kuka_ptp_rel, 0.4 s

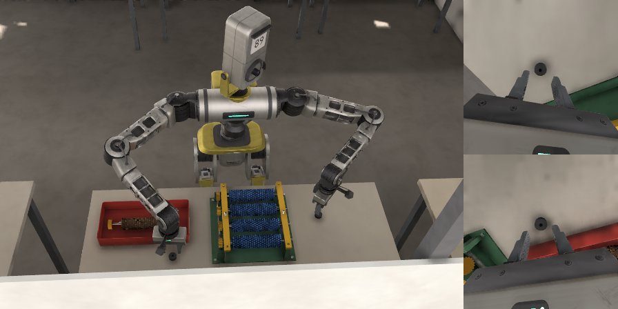R joints 92 49 -111 90 -89 71 -131, 478 -270 867, 0 0 -100, -13 -99 0, 44. L joints 68 77 -85 122 77 -79 94, 339 315 870, 0 0 -100, 73 -68 0, 44. Torso joints 416. Base. Camera 1327 -186 2346, -65 9 -75, 10 99 3

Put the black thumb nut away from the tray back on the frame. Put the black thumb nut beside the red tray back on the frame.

R: PTP_REL {A1 -5.15, A2 -1.84, A3 -0.90, A4 -3.22, A5 -2.39, A6 -4.85, A7 1.89}
L: PTP_REL {A1 -5.56, A2 -2.77, A3 -2.52, A4 -3.96, A5 -5.38, A6 6.09, A7 4.00}
